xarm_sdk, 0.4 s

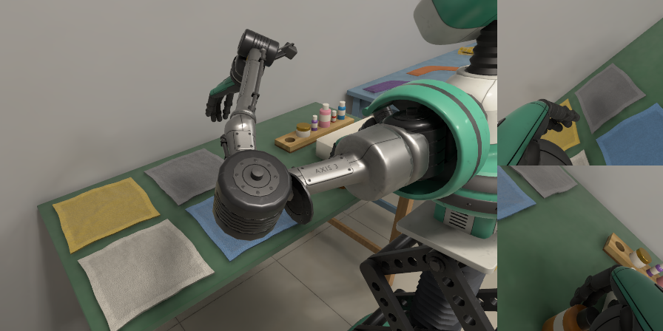R 379 -81 71, 1 0 -100, 100 8 1, 35, tips 15 18 125, 24 67 126, 6 69 126, -10 40 66, -21 39 60. L 427 289 331, 0 0 -100, -100 0 0, 96, tips 15 12 123, 21 -106 124, 4 -106 125, -13 -107 122, -28 -104 102. Base. Camera -214 737 694, 68 -51 -53, -62 -79 -4
right.set_servo_cartesian([379.4, -81.1, 71.2, 179.7, 0.3, 94.8])
right.set_gripper_position(311)
right.move_thumb(15.3, 17.9, 124.6)
right.move_index(24.1, 67.4, 125.9)
right.move_middle(6.4, 68.7, 125.7)
right.move_ring(-9.9, 40.1, 65.8)
right.move_little(-21.4, 39.1, 59.6)
left.set_servo_cartesian([427.2, 289.0, 330.7, -180.0, 0.3, -90.0])
left.set_gripper_position(850)
left.move_thumb(15.1, 12.0, 123.1)
left.move_index(21.1, -105.7, 124.2)
left.move_middle(4.0, -106.2, 125.3)
left.move_ring(-12.5, -106.9, 121.5)
left.move_little(-28.1, -104.4, 102.2)
base.move(0.0, 0.0, 0.0)

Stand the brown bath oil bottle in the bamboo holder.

right.set_servo_cartesian([379.5, -81.0, 74.8, 179.7, 0.2, 94.8])
right.set_gripper_position(159)
right.move_thumb(16.2, 29.9, 122.5)
right.move_index(23.2, 64.0, 124.4)
right.move_middle(6.4, 62.0, 123.6)
right.move_ring(-9.9, 40.1, 63.3)
right.move_little(-20.9, 39.1, 57.1)
base.move(-0.1, -0.2, 0.0)
